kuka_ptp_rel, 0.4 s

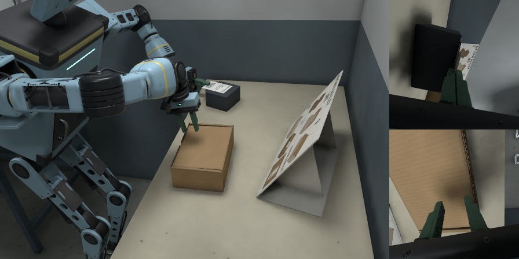R joints 120 9 -105 94 -96 74 -5, 492 20 129, 20 1 -98, -98 -2 -20, 34. L joints 70 86 -105 103 78 54 84, 444 449 75, 94 -35 -1, 1 1 100, 0. Torso joints 439. Base. Camera 810 -891 771, -26 79 -56, 96 27 -8

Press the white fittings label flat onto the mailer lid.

R: PTP_REL {A1 -0.03, A2 0.31, A3 0.36, A4 -2.08, A5 1.54, A6 0.27, A7 -11.27}
L: PTP_REL {A1 0.30, A2 1.00, A3 0.39, A4 1.02, A5 -0.17, A6 -0.68, A7 0.12}
